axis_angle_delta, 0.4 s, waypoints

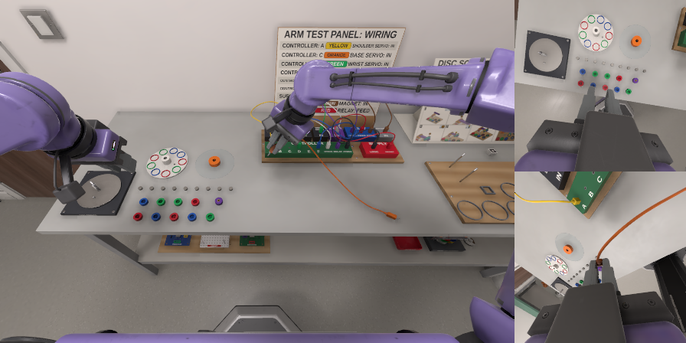R 540 -48 184, 13 31 -94, -60 -73 -32, 11. L 422 291 244, 37 0 -93, 0 -100 0, 21. Head 0 52. Camera 126 0 596, 62 0 -78, 0 -100 0

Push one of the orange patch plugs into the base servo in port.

right position: 8.4 -0.3 -3.6; rotation: -0.58 -0.58 0.57 26.8; gripper: 0.0
left position: 0.0 0.0 0.0
